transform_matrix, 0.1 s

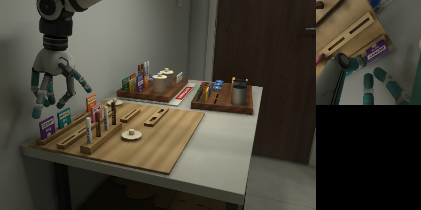R 824 85 915, 15 0 -99, 99 2 15, 19, tips 0 -17 146, 113 -36 129, 10 14 147, -10 14 146, -112 -36 129. Base. Camera 292 701 1174, 33 -88 -33, -93 -36 1
matrix: -0.023 0.988 0.150 0.824 1.000 0.023 0.001 0.085 -0.002 0.150 -0.989 0.915; gripper: 0.019; thumb: 0.000 -0.017 0.146; index: 0.113 -0.036 0.129; middle: 0.010 0.014 0.147; ring: -0.010 0.014 0.146; little: -0.112 -0.036 0.129
base: 0.000 0.000 0.000

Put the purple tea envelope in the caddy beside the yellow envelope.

matrix: -0.022 0.986 0.165 0.837 1.000 0.022 0.005 0.104 0.001 0.166 -0.986 0.901; gripper: 0.018; thumb: 0.000 -0.018 0.146; index: 0.112 -0.037 0.130; middle: 0.010 0.014 0.146; little: -0.112 -0.036 0.130
